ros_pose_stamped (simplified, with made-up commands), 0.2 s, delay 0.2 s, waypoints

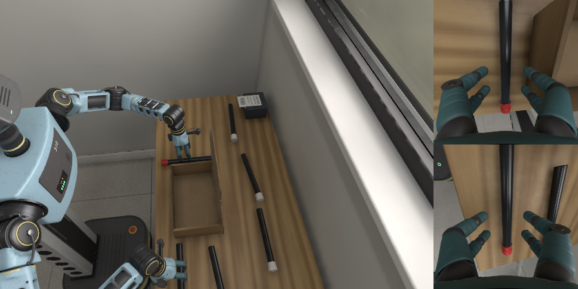R 435 -293 826, 26 0 -97, 97 1 26, 56, tips 19 -36 131, 19 36 131, -19 36 131, -19 -36 131. L 498 216 829, 11 -13 -99, 0 -99 13, 56, tips 19 36 131, 19 -36 131, -19 -36 131, -19 36 131. Base. Camera 554 -543 1879, 7 60 -80, 99 -12 0
right_pose: {position: {x: 0.4347, y: -0.2929, z: 0.8261}, orientation: {x: 0.699, y: 0.703, z: 0.094, w: 0.091}}
right_gripper: {position: 0.0556}
right_thumb: {thumb_x: 0.0186, thumb_y: -0.0358, thumb_z: 0.1308}
right_index: {index_x: 0.0186, index_y: 0.0359, index_z: 0.1310}
right_middle: {middle_x: -0.0186, middle_y: 0.0359, middle_z: 0.1310}
right_ring: {ring_x: -0.0186, ring_y: -0.0358, ring_z: 0.1310}
left_pose: {position: {x: 0.4983, y: 0.2157, z: 0.8288}, orientation: {x: 0.996, y: 0.004, z: 0.054, w: 0.066}}
left_gripper: {position: 0.0557}
left_thumb: {thumb_x: 0.0186, thumb_y: 0.0359, thumb_z: 0.1310}
left_index: {index_x: 0.0186, index_y: -0.0360, index_z: 0.1312}
left_middle: {middle_x: -0.0186, middle_y: -0.0360, middle_z: 0.1312}
left_ring: {ring_x: -0.0186, ring_y: 0.0359, ring_z: 0.1312}
base: {forward: 0.0000, left: 0.0000, turn_left: 0.000}

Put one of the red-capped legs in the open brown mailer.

right_pose: {position: {x: 0.4455, y: -0.2934, z: 0.7918}, orientation: {x: 0.696, y: 0.706, z: 0.090, w: 0.093}}
right_gripper: {position: 0.0277}
right_thumb: {thumb_x: 0.0186, thumb_y: -0.0204, thumb_z: 0.1309}
right_index: {index_x: 0.0186, index_y: 0.0212, index_z: 0.1311}
right_middle: {middle_x: -0.0186, middle_y: 0.0212, middle_z: 0.1311}
right_ring: {ring_x: -0.0186, ring_y: -0.0211, ring_z: 0.1311}
left_pose: {position: {x: 0.5027, y: 0.2094, z: 0.7935}, orientation: {x: 0.996, y: 0.004, z: 0.055, w: 0.069}}
left_gripper: {position: 0.0278}
left_thumb: {thumb_x: 0.0186, thumb_y: 0.0205, thumb_z: 0.1311}
left_index: {index_x: 0.0186, index_y: -0.0212, index_z: 0.1313}
left_middle: {middle_x: -0.0186, middle_y: -0.0212, middle_z: 0.1313}
left_ring: {ring_x: -0.0186, ring_y: 0.0211, ring_z: 0.1313}
base: {forward: 0.0002, left: 0.0002, turn_left: 0.000}
